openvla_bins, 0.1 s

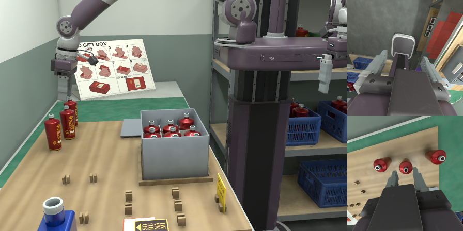R -364 -69 1082, -17 93 31, -5 -33 94, 42. L 434 -73 833, 0 94 33, -99 4 -11, 94. Base. Camera 1277, 0 -94 -33

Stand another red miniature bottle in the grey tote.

128 131 129 128 128 128 113 128 128 128 128 128 128 255 128 128 128
